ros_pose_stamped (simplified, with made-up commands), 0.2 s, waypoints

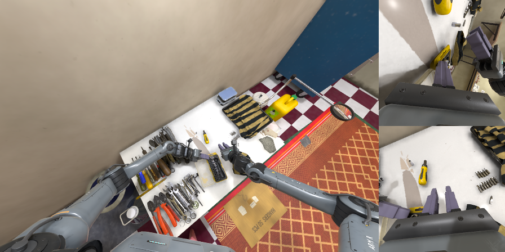R 472 -172 71, 62 34 -71, 48 -87 0, 21. L 390 -84 35, 2 -88 -48, 1 -48 88, 0. Base. Camera 220 9 882, 41 6 -91, 14 -99 0
right_pose: {position: {x: 0.4719, y: -0.1719, z: 0.0708}, orientation: {x: -0.895, y: -0.232, z: -0.371, w: 0.095}}
right_gripper: {position: 0.0209}
left_pose: {position: {x: 0.3899, y: -0.0843, z: 0.0348}, orientation: {x: 0.859, y: 0.012, z: 0.007, w: 0.512}}
left_gripper: {position: 0.0000}
base: {forward: 0.0000, left: 0.0000, turn_left: 0.000}

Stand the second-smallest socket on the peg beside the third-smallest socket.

right_pose: {position: {x: 0.4875, y: -0.1719, z: 0.0515}, orientation: {x: -0.898, y: -0.218, z: -0.372, w: 0.089}}
left_pose: {position: {x: 0.3864, y: -0.0823, z: 0.0271}, orientation: {x: 0.864, y: 0.012, z: 0.007, w: 0.503}}
left_gripper: {position: 0.0002}
